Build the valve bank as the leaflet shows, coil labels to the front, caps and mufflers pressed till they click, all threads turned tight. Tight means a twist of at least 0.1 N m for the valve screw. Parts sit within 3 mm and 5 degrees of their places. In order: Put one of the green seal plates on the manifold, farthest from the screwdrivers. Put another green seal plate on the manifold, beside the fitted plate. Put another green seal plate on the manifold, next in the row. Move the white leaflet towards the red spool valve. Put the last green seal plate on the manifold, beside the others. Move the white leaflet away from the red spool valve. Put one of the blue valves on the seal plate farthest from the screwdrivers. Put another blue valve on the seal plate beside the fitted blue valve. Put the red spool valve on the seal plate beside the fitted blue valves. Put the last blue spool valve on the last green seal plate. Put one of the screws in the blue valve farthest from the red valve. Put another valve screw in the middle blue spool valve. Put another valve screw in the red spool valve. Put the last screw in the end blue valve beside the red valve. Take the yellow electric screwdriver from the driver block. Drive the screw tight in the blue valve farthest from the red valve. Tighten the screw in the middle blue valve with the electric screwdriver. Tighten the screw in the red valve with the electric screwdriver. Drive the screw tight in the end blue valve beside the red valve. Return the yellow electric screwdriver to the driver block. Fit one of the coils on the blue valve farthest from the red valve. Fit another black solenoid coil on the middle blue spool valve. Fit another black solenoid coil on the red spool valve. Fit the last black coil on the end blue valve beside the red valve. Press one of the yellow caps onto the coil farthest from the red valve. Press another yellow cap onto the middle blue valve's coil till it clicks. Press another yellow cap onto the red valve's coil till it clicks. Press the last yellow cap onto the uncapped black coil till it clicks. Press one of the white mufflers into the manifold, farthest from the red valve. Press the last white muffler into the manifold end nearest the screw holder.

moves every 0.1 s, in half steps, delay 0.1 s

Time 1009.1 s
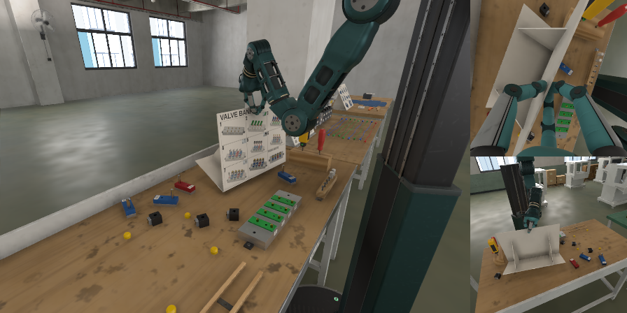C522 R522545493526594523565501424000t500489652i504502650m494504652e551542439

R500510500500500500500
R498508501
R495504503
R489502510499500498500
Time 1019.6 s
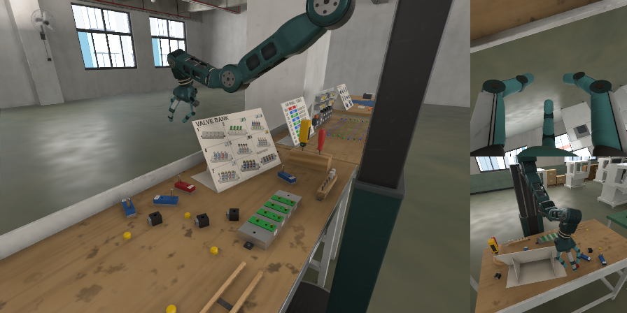C522 R435556510459590511412464469057t500463653i532518652m468518652e499512466

R493520387511414459500
R497526385507416461500
R499534387504416464500
R498542391500418469500
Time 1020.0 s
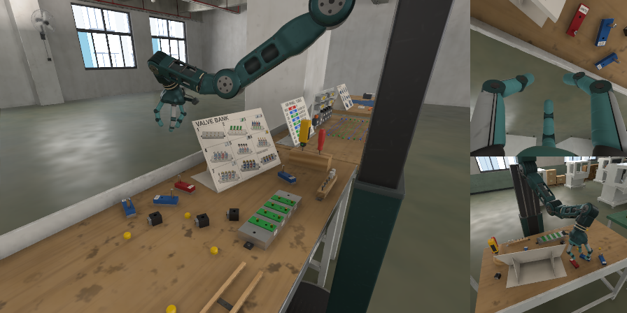C522 R434560486484599500444491418057t500463653i532518652m468518652e495516452

R502556395496416473500
R504566402494414482500
R506576409494412492500
R508582416495408503500
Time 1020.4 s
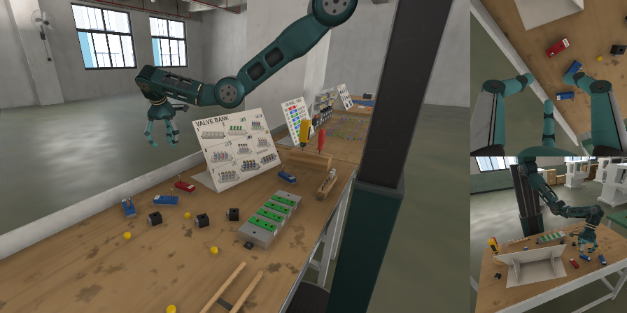C522 R435572463506600496502496400057t500463653i532518652m468518652e497521439

R512584424497406513500
R515584429500408518500
R512572445501426514500
R504560464502450507500
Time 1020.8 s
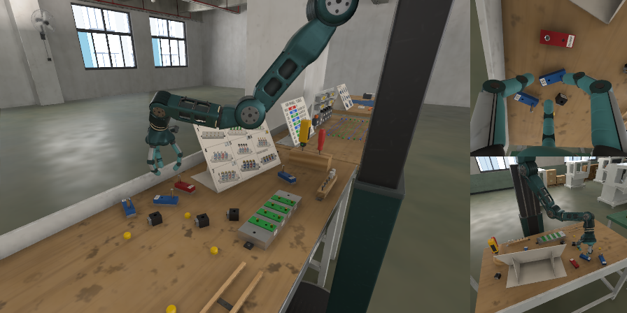C522 R437590446503600498566497425057t500463653i532518652m468518652e513536432

R499542483502476504500
R500528494500492500500
R500512500
R499504502
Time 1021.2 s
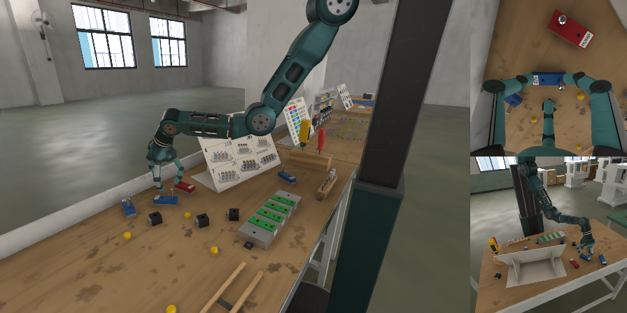C522 R437600441500600500582500443057t500463653i532518652m468518652e518539431

hold
hold
hold
hold
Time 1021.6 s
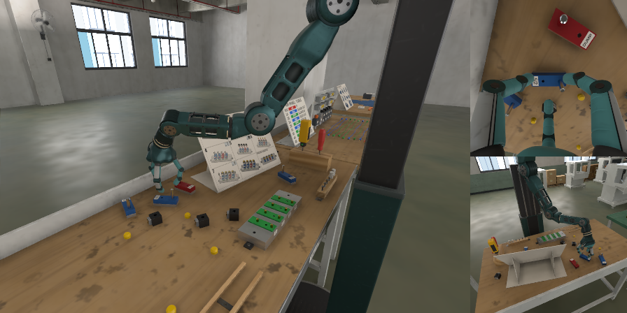C522 R437600441500600500582500443057t500463653i532518652m468518652e517538431

R503512497502500501500
R504526495
R504534495
R501534498
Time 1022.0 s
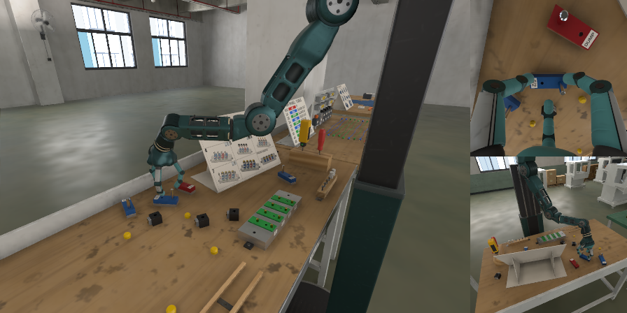C522 R438604440500600500582500443057t500463653i532518652m468518652e518539431

R500536500499500502500
R500536500
R500528500
R500520500
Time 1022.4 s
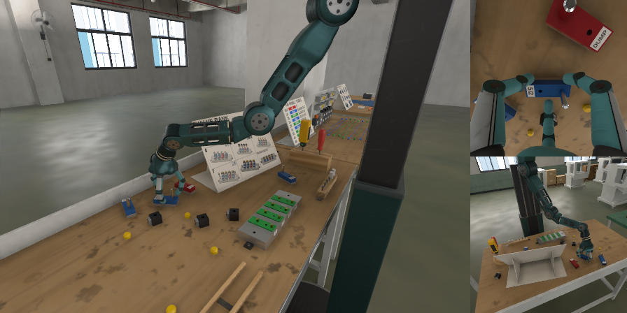C522 R438611440500600500582500443057t500463653i532518652m468518652e517538431

hold
hold
hold
hold
hold
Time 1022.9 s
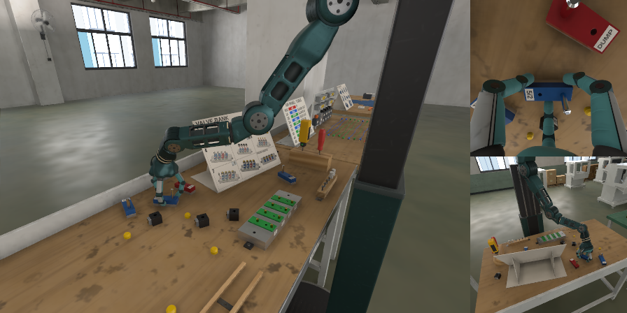C522 R438613440499600500582500443057t500463653i532518652m468518652e516538431

Rt500505500i496498500m504498500
hold
Rt500505500i496498500m504498500
Rt500505500i496498500m504498500
Rt500505500i496498500m504498500
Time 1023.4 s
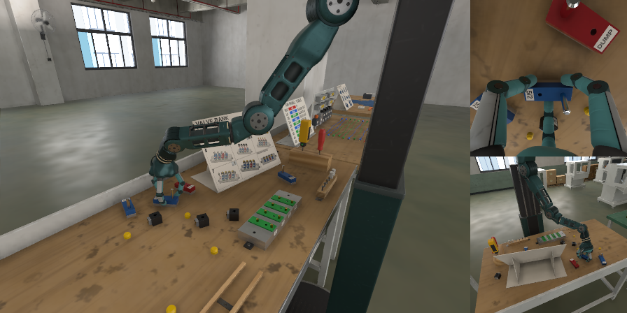C522 R438613440499600500582500443047t500469653i528516652m472516652e516538431

Rt500505500i496498500m499500500
Rt500505500i496498500m499501500
Rt500500499i496497500
Rt500498500i496497500
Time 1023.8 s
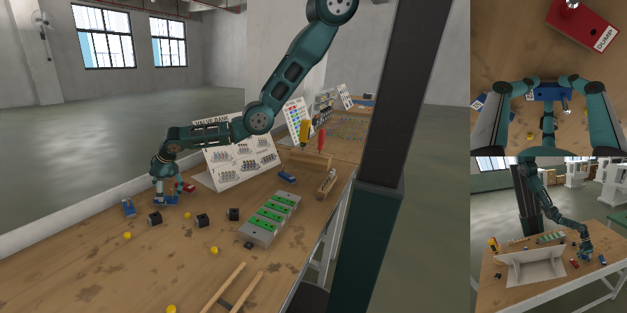C522 R438613440499600500582500443040t500475653i524514653m472516653e516538431

Rt500498500i495497500
R500500500i495497500
Ri499499500
Rt500504498i495497497m506497498
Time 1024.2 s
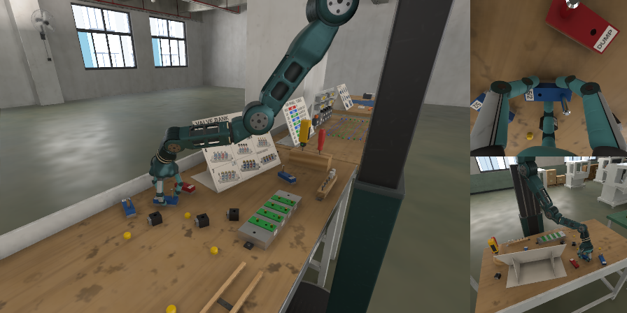C522 R438613440499600500582500443039t500473652i520511653m471517653e516538431

Rt500508497i491495495m511494496
Rt500510497i488493494m514492495
Rt500507498
hold
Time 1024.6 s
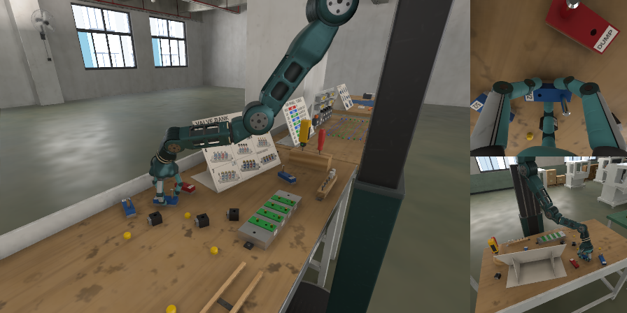C522 R438613440499600500582500443031t500479650i516509651m472516652e516538431

hold
R504478498500504500500
R511456493500516500500
R533446483500548500500
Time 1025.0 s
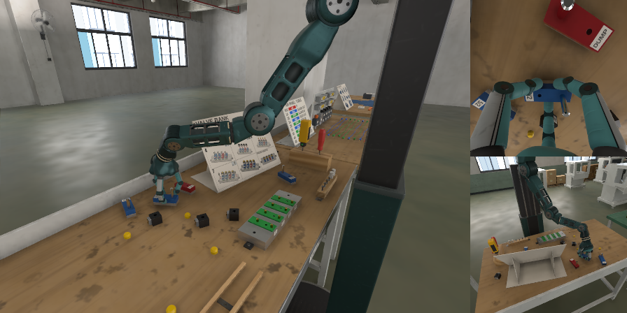C522 R438610440499600500580500441031t500480650i516509651m472516652e517538431

R556446471501578498500
R566454464501594498500
R568466463500596500500
R571476463496596505500
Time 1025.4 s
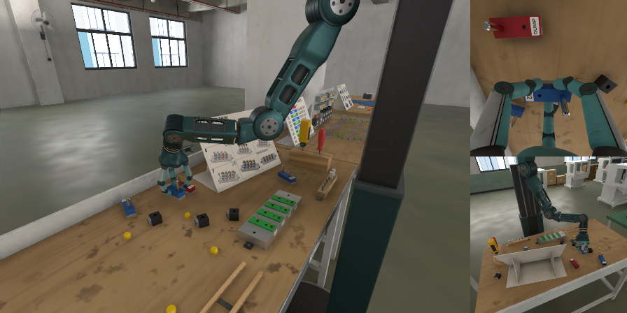C522 R450600434499600500536501407030t500480650i516509651m472516652e522541426

R573478462493594512500
R579482465484584531500
R583486463477576549500
R582490464466572550500
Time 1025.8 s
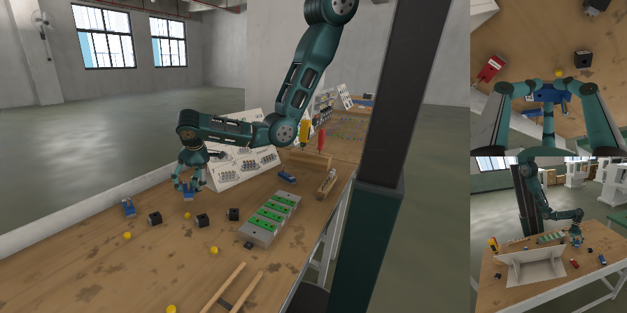C522 R465596426480598497472491404030t500480650i516509651m472516652e532545425

R571492468457572545500
R560496472452574533500
R553498474448578519500
R549498476445580506500
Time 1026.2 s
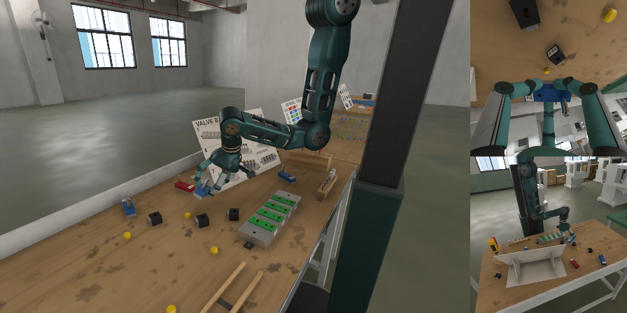C522 R479594419448584489436452440030t500480650i516509651m472516652e558550430

R547498475444578498500
R549496473445580488500
R547496475447580479500
R549498473451578472500
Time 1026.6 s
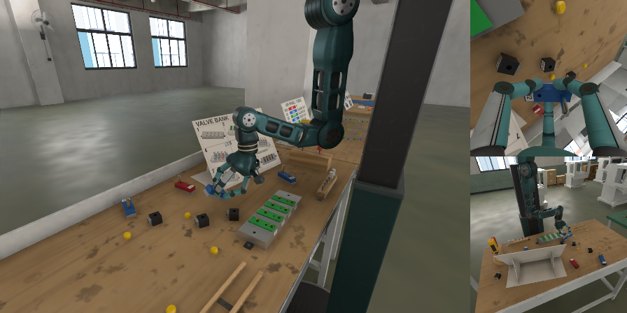C522 R490593413444582490417445507030t500480650i516509651m472516652e570550433

R551500470454578464500
R557500467463574454500
R562502463474570447500
R569506459489562441500
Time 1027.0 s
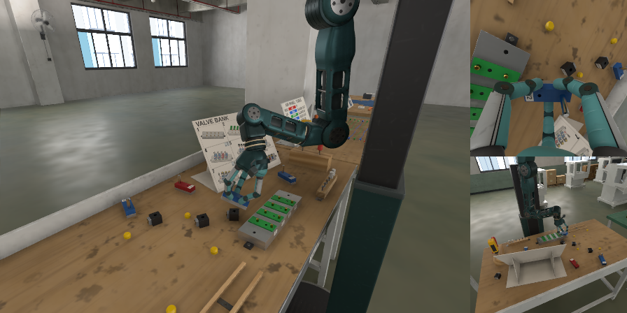C522 R502593407465593491428479566030t500480650i516509651m472516652e574549433

R573510457503550440500
R561520465507538454500
R545528475506528474500
R524526487503514490500
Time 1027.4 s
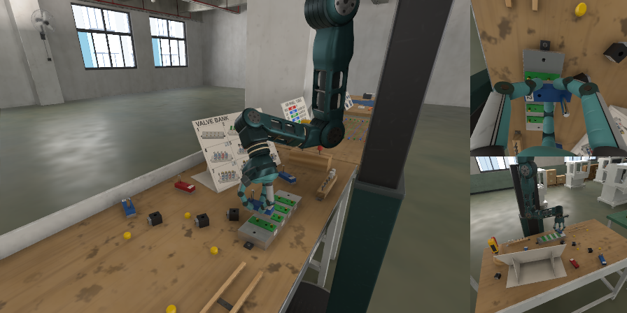C522 R517597399499600500451500587030t500480650i516509651m472516652e571549434

R508518496
R500510500500500500500
hold
hold
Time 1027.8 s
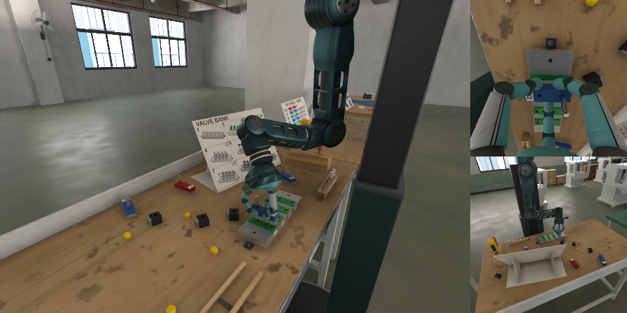C522 R519600398501600501455500589030t500480650i516509651m472516652e572549435

hold
hold
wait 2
R499500502501502498500
R494502500503504497500
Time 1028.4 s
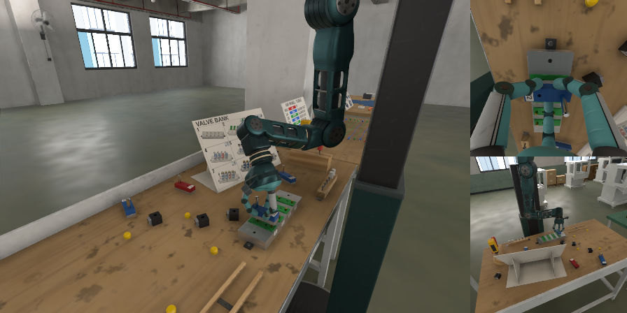C522 R519600398501600501455500589030t500480650i516509651m472516652e572549435

R493504499
R496506499
R499510502
R502510501
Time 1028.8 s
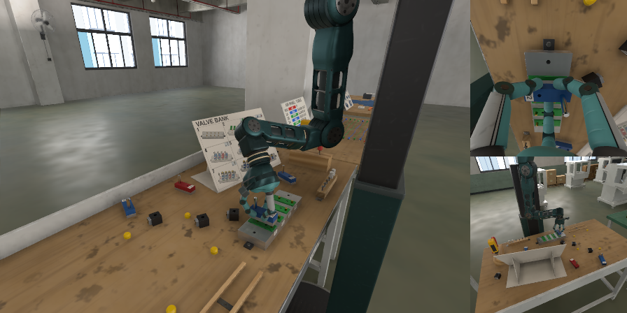C522 R518601398503600502456499590030t500480650i516509651m472516652e571549434

R500510500
R500510500
R500510500
R500510500
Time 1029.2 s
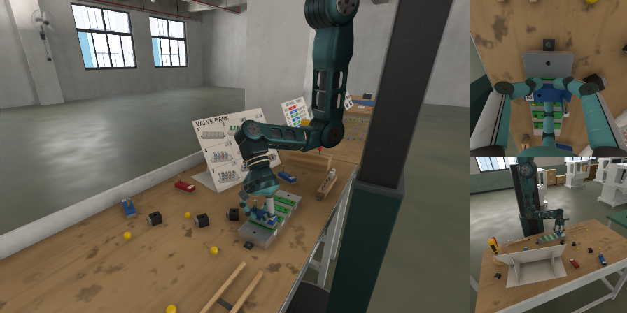C522 R518604398503600502456499590030t500480650i516509651m472516652e571549435

R500506500
R500502500
hold
hold
Rt500502499i494496497m512493496
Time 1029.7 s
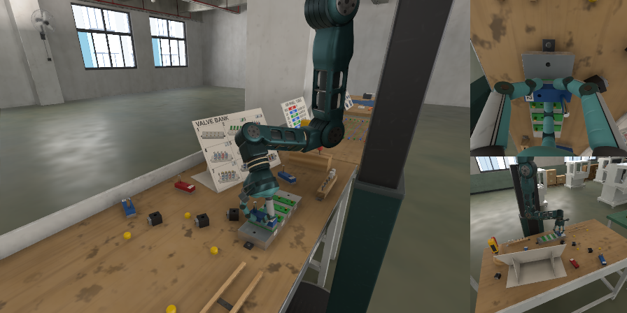C522 R518605398503600502456499590030t500480650i516509651m472516652e571549435

Rt500497501i501500499m508496498
Rt500491502i509505501m503498500
Rt500489502i511506502m501499500
Rt500491502i511506502
Rt500496501
R500500500t500499500i502501500
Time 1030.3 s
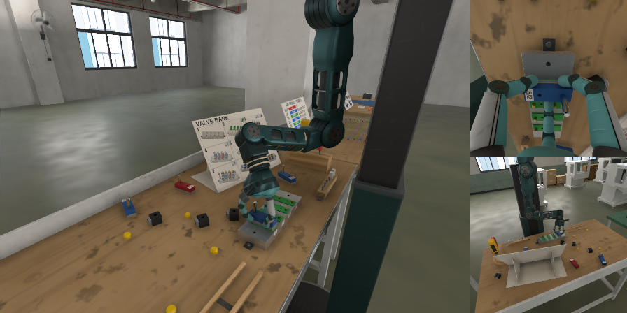C522 R518605398503600502456499590045t500469652i525515652m472516653e571549435

R502500504m502499500
R503488505
R502466504
R497436503500506500500
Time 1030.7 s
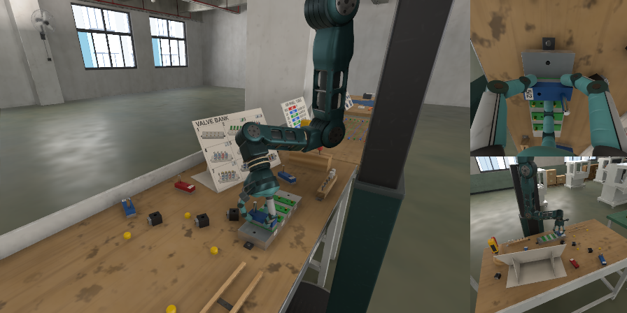C522 R518604399503600502456499590047t500468652i528516652m473516653e572549435

R492406504497514503500m499500500
R484388510492528506500
R473388519488546511500
R459392531487560510500
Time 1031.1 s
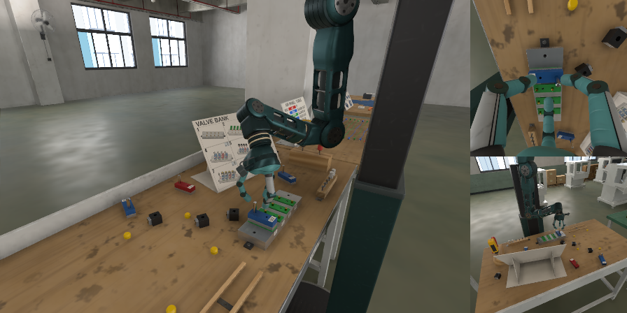C522 R517586400500600499466501594046t500468652i528516652m473516653e571549434

R447402539488570505500
R434414544492576501500
R422426549495580496500
R411442556501584493500
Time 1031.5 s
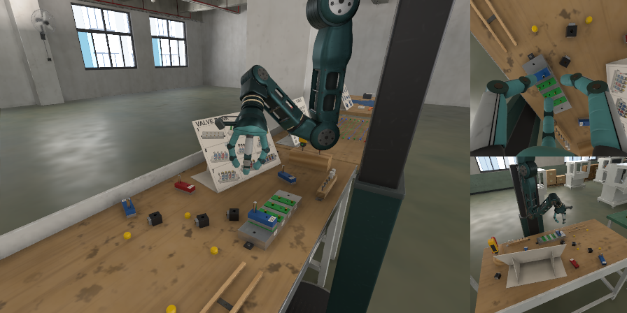C522 R506564408492599492515509598047t500468652i528516652m473516653e564550431

R405460561506586487500
R415482554507576485500
R439508538506554490500
R465518523505530494500
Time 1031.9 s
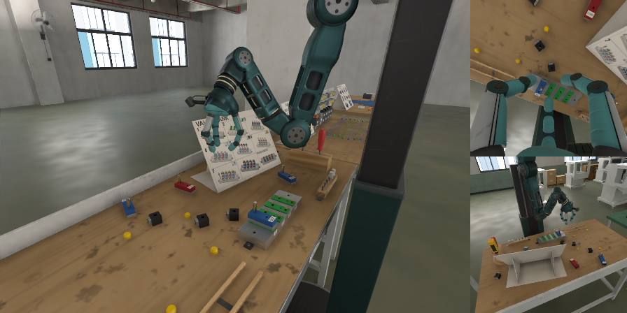C522 R487555420498600497569504572047t500468652i528516652m473516653e543548432

R487512510504512498500
hold
hold
hold
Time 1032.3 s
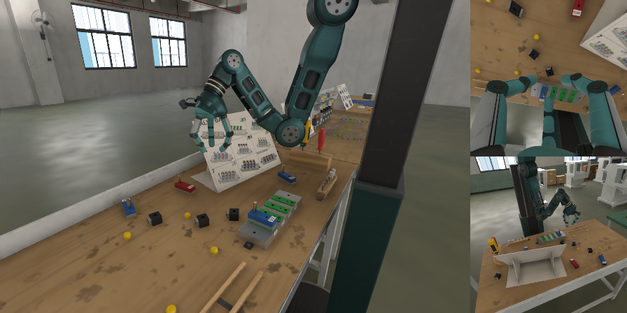C522 R482558423501600499579500562047t500468652i528516652m473516653e541548432

R500504500
R500512500e501512498
R500524500e500526500
R503536500e500536500
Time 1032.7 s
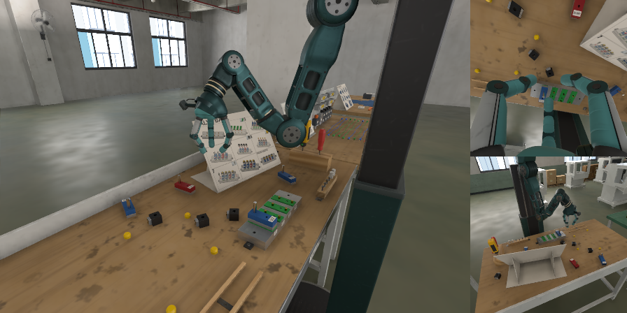C522 R482559423500600500579500562047t500468652i528516652m473516653e542549432

R500546500e506542500
R500550500e506544500
R500546500e503544500
R500542500e500542500
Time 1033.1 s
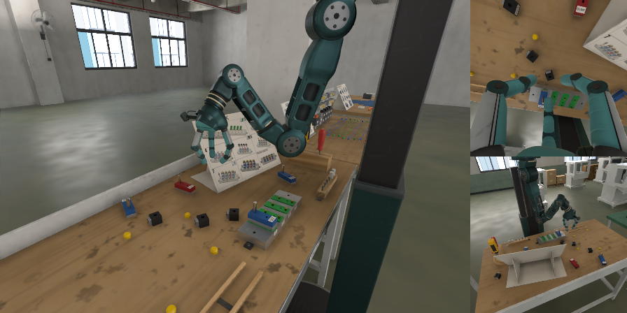C522 R482568423501600500579500562047t500468652i528516652m473516653e543557432

R500540500e500542500
R500542500e500542500
R500542500e500542500
R500542500e500542500
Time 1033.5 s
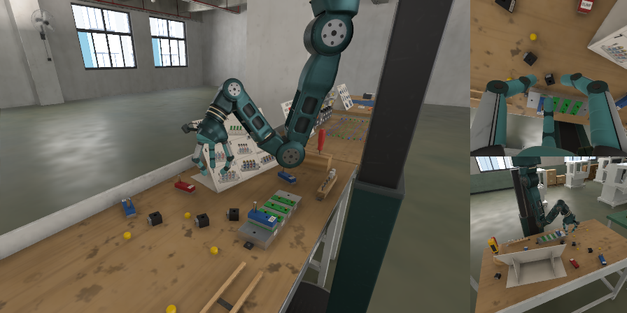C522 R482578423500600500578500562047t500468652i528516652m473516653e543567432

R500544500e500542500
R500542500e500542500
R500540500e500542500
R500538500e497540500
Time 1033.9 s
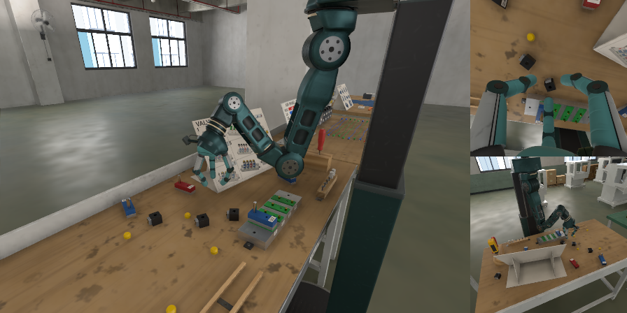C522 R482587423501600500578500562047t500468652i528516652m473516653e543576432

R500540500e497542500
R499536502e494542500
R500528500e489538501
R500514500e493522499
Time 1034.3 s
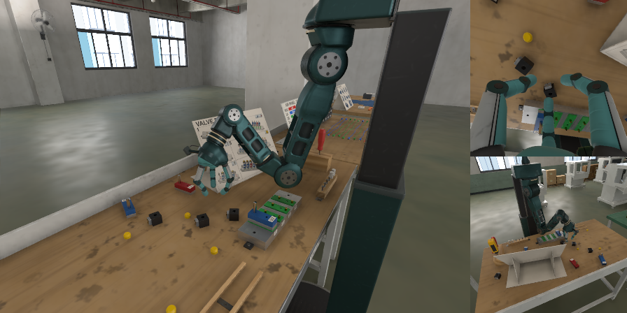C522 R482596423500600500578500562047t500468652i528516652m473516653e542585432

hold
hold
hold
hold
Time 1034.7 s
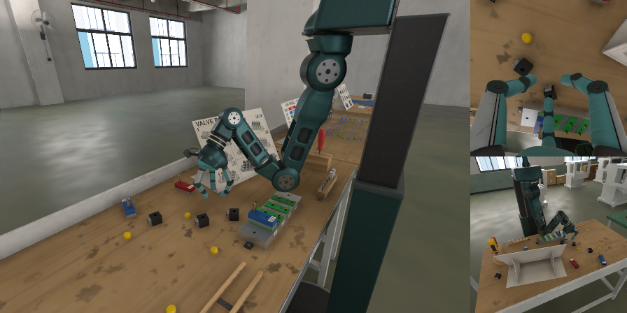C522 R482597423500600500578500562047t500468652i528516652m473516653e541587432

hold
R483488501t500495500i504502500m495503500
R461474503500502500500
R424472507500504500500
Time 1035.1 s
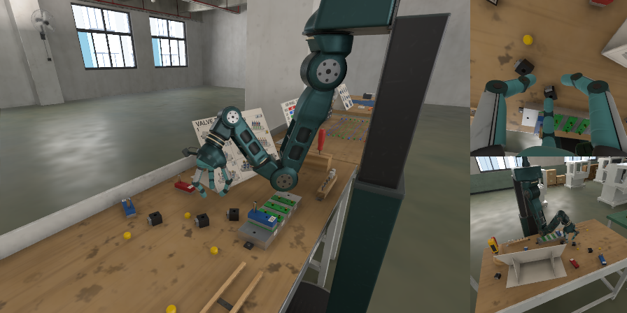C522 R480595423500600500579500562051t500466652i529517652m470517653e540587432

R396478509500506500500
R382484510500506500500
R379490511502506501500
R380494512
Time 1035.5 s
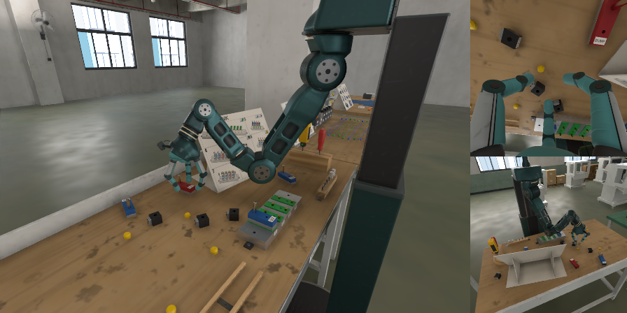C522 R458591425501600500581499559057t500463652i531518653m468519653e521580433

R379498511500504503500
R380502512500504503500
R379506511500504503500
R382514510
